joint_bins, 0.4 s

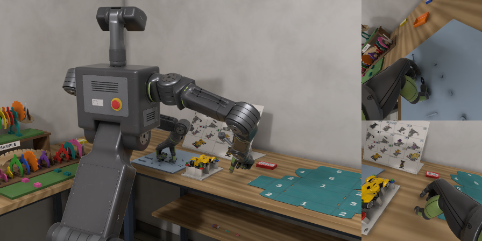R joints -64 69 20 117 -14 -9 114, 333 -375 47, 27 44 -86, 95 -29 15, 17, tips 15 24 124, 15 70 125, 7 44 74, -10 40 66, -21 39 60. L joints 59 -4 -95 72 50 -114 161, 399 -4 -2, -1 0 -100, -14 -99 0, 17, tips 17 -25 106, 18 -70 108, 6 -44 74, -10 -40 67, -21 -39 60. Torso joints 456. Base. Camera -1293 -907 664, 87 43 -23, 44 -90 0

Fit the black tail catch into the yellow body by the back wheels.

128 128 128 128 128 128 128 46 128 128 128 128 128 128 128 128 128 128 128 128 128 128 128 128 128 128 128 128 128 128 25 128 124 128 128 134 128 128 128 128 128 128 128 128 128 128 128 128 128 128
